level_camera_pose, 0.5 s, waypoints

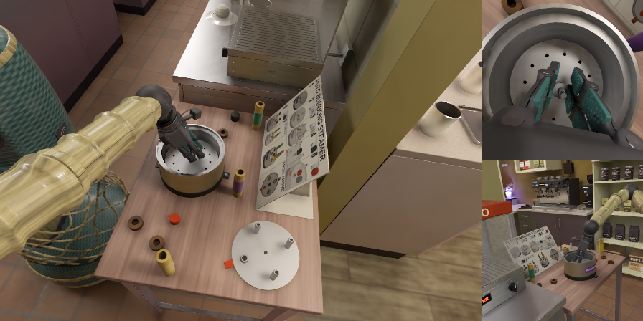R -84 659 526, 38 92 11, 29 0 -96, 21. Camera 756, 8 79 60, 100 -10 0
R479665382538592511529500404021

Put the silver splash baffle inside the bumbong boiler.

R479665382538592511529500404035
